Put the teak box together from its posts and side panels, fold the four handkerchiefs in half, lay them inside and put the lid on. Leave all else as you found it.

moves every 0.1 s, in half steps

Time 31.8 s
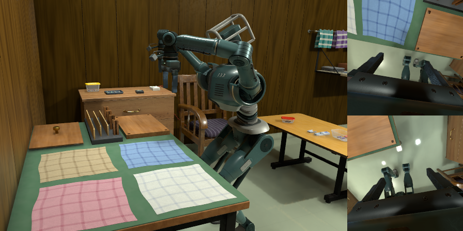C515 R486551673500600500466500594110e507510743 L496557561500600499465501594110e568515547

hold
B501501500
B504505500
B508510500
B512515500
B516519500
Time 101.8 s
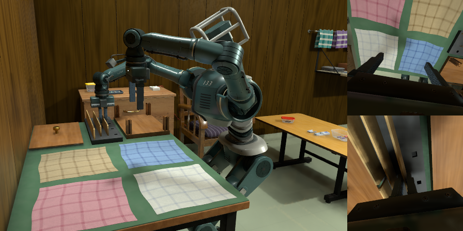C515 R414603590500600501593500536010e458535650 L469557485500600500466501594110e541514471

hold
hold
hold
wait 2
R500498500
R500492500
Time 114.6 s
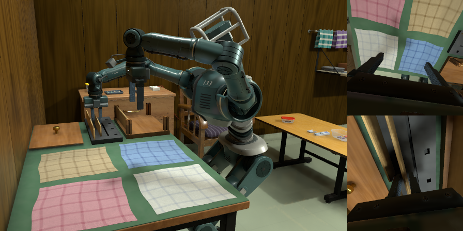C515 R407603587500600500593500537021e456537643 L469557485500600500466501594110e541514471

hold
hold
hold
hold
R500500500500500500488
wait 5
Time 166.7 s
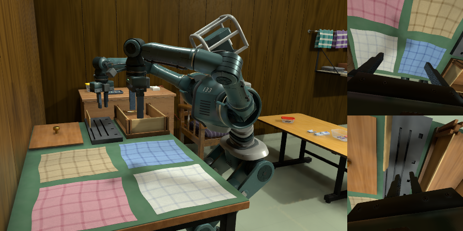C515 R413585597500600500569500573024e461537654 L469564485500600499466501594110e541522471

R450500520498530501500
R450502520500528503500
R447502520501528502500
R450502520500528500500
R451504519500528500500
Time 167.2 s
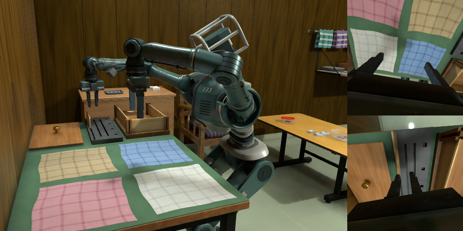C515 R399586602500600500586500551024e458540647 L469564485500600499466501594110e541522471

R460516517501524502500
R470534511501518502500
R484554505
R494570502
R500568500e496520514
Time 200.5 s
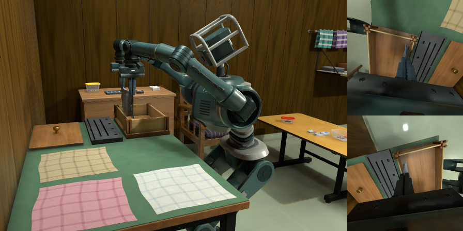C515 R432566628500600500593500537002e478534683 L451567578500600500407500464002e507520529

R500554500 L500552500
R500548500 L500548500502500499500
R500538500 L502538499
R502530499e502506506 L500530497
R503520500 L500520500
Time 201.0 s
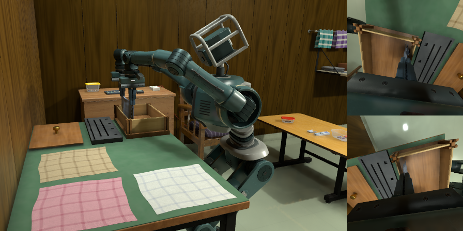C515 R432577628500600500593500536002e478539686 L452578578500600500407500464002e505523526

R500512500 L500512500
hold
L500502500
hold
hold
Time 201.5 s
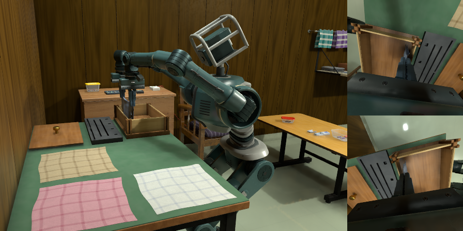C515 R432578628500600500593500536002e478539686 L452579578500600500407500464002e504523525

hold
hold
hold
hold
hold
hold
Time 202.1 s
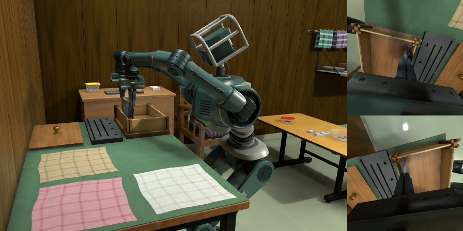C515 R432578628500600500593500536002e478539686 L452579578500600500407500464002e504523525

R500502500 L500502500500498500500
R498506501 L500506500
R498510501 L500510500e503496503
R500512500 L500512500
R507512502 L507512502498500501500
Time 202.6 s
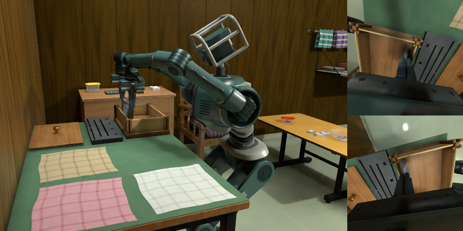C515 R432580628500600500593500536002e478540686 L452581578500600500407500463002e505523526

R515512506 L515512506
R519510508 L519510508
R519510508 L521510506
R521510506 L521510506
R522510508 L519510508
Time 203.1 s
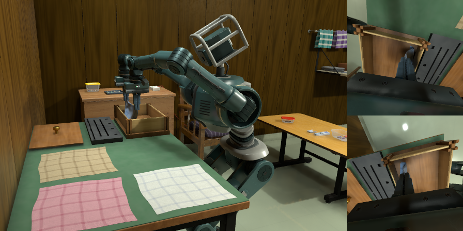C515 R437584630500600500593500536002e480542690 L457584580500600500407500463002e506521524

R520512509 L519512508
R518514506 L518514506498500501500
R518516506498500501500 L518516506500500503500
R518516506500500503500 L518516506500500503500
R516514507500500503500 L518516506500498503500
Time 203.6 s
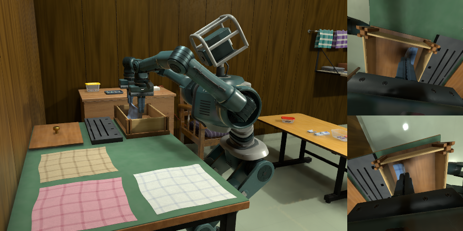C515 R442587632498600499593502536002e484546694 L462588582498600499407498463002e507520524

R515514506500500503500 L518516506
R518516506497500503500 L516516507498500504500
R518516506 L515516506
R516514507500500503500 L516516507
R515516506500500503500 L518516506498500501500
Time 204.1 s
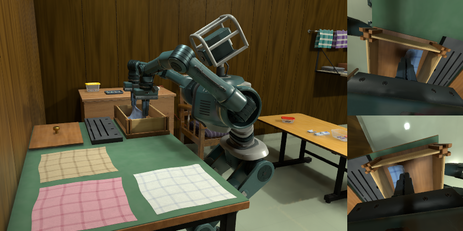C515 R446591634496600498593504536002e487551698 L466592584496600498407495463002e508519524

R518516506500500503500 L518516506498500504500
R518516506500500503500 L517516505
R515516506498500504500 L515516506500500503500
R515518506 L515518506
R515518506 L515518506498500504500
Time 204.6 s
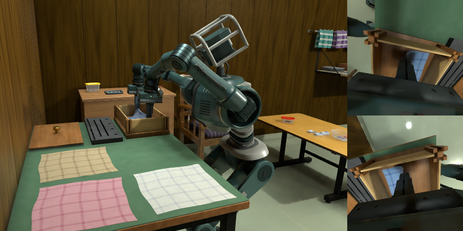C515 R451596636493600497593508536002e491555702 L470597586493600498407492463002e508518525

R515518506500498503500 L514518504
R515518506498500504500 L514518504498500504500
R515518506498500504500 L515520506
R515518506 L515518506
R515518506500500503500 L515518506498500501500
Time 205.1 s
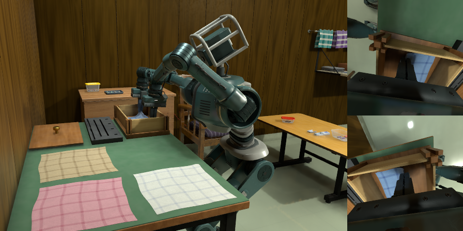C515 R455601637490599496593510536002e495560705 L474602587490599496408490463002e509517527

R515518506 L514518504498500504500
R515518506500500503500 L515518506
R512516506 L512516506500500503500
R511514504498500501500 L511514504
R508510504 L507510502498500501500
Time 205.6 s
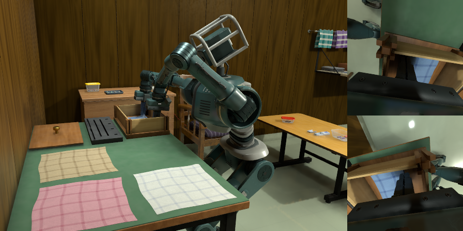C515 R458605639488599495592513536002e499565707 L478607589488599495408487464002e509517530

R505506503498500501500 L504506502
hold
hold
hold
R500500500501500502516 L500500500500500500516
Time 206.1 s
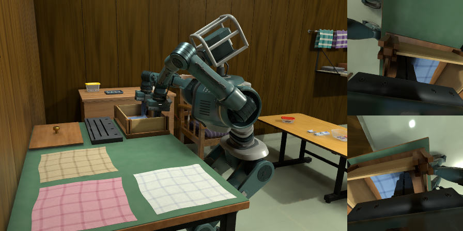C515 R459606639488599495592513536003e500566707 L478607589487599495408486464002e509517531

hold
hold
hold
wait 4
R499494498 L500494500
R499488498500500500503 L500486500501500502503e510488500
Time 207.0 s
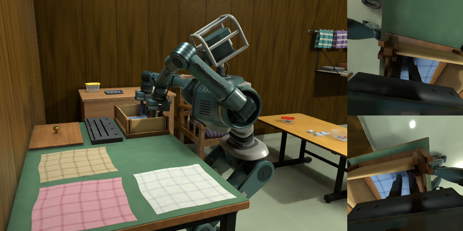C515 R459606639487599495592514536018e500566707 L478607589487599495408486464018e509517531

R499476498 L499474498
R496464498499498498500 L499464498
R496454498501498494500 L499454498502500496500
R497448500502500493500 L499448498502500493500
R497446497502500493500 L499446498504500492500
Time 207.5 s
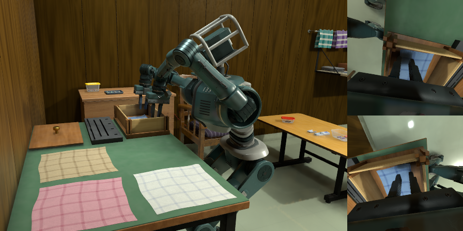C515 R458595639490599496592511537021e497561706 L478596589489599496408489463021e512513527

R497446497504500492503e481460487 L499446498502500490503
R497446497504500492500 L499448498502500490500
R498450494504500492504 L498452494502500493503
R498466478 L498466478502500496500
R497482461500500497503 L497480461500500497503
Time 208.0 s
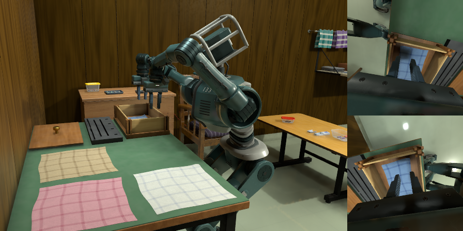C515 R458583637497600498593504537026e491551701 L477584587496600499407495463027e513512522

R497490451 L498488453
R497492448502500499503 L497492448502500499500e514494457
R497494446 L497494446502500499500
R497494443500500500503 L499494444500500497505
R497494446499500498500 L499494444
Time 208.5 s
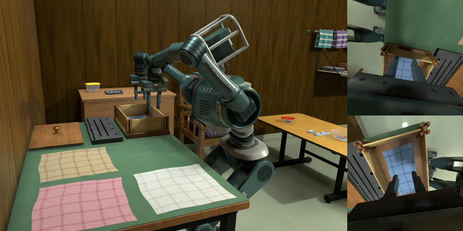C515 R457580622498600499593502537035e483541692 L477581572498600500407498463035e517512510

R498494447499500498503 L497494446500500500503
R497492446e478462456 L497494446500500500500
R497492446502500499503 L498494447499500498503
R497494446 L498492447500500497500
R497494446 L497492446
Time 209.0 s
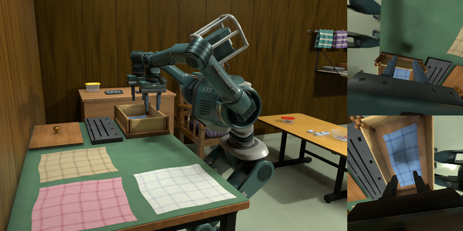C515 R457578608499600500593500537041e477532680 L477579558499600500407499463041e521513498

R498494450499500498500 L497494451
R497494458499500498503 L499496457500500500503
R497496471 L499496470e515500483
R499498483 L499498483
hold
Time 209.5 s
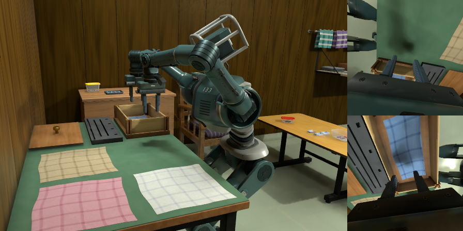C515 R456577598500600500593500537044e473528671 L476578548499600500407499463044e525514491

hold
R500500500 L500500500
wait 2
B503504500
B507511500
B512518501
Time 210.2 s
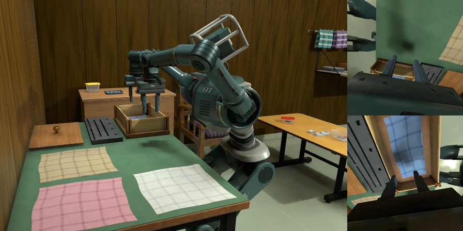C515 R456577596500600499593500537044e472528669 L476578546499600500407499463044e524514489

B516524501
B519529501
B521532500
B522533501
B522532501
